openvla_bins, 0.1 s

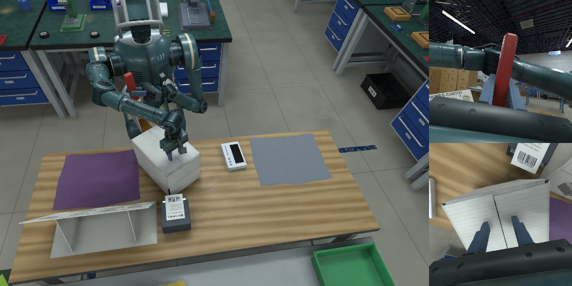R -169 50 1169, -7 61 79, -73 51 -46, 44. L -355 -218 1151, -67 14 -73, -68 -51 53, 22. Base. Camera 1167, 5 -61 -79

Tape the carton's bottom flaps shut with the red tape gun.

128 128 128 128 128 128 103 128 125 125 128 128 128 0 128 128 128
